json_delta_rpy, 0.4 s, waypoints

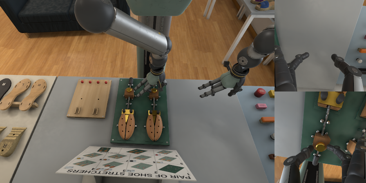R 310 10 66, 0 0 -100, 29 -96 0, 35, tips 0 -27 145, 23 101 131, 0 26 146, -23 103 129. L 373 326 138, 0 0 -100, -2 100 0, 62, tips 0 41 145, 23 -102 129, 0 -39 146, -23 -102 129. Base. Camera 814 -42 775, -57 -5 -82, -5 100 -2

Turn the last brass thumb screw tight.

{"right": {"position": {"x": 0.3, "y": -0.8, "z": -0.7}, "rotation": {"roll": 0.3, "pitch": -0.1, "yaw": 50.8}, "thumb": {"thumb_x": 0.0, "thumb_y": -0.6, "thumb_z": -0.1}, "index": {"index_x": 0.0, "index_y": 2.7, "index_z": -2.6}, "middle": {"middle_x": 0.0, "middle_y": 0.8, "middle_z": 0.1}, "ring": {"ring_x": 0.0, "ring_y": -0.8, "ring_z": 0.1}}, "left": {"position": {"x": -0.1, "y": -0.4, "z": -0.7}, "grip": 0.50, "thumb": {"thumb_x": 0.0, "thumb_y": 0.4, "thumb_z": 0.0}, "index": {"index_x": 0.0, "index_y": -0.2, "index_z": -0.1}, "middle": {"middle_x": 0.0, "middle_y": -0.3, "middle_z": 0.0}, "ring": {"ring_x": 0.0, "ring_y": 0.3, "ring_z": 0.4}}}
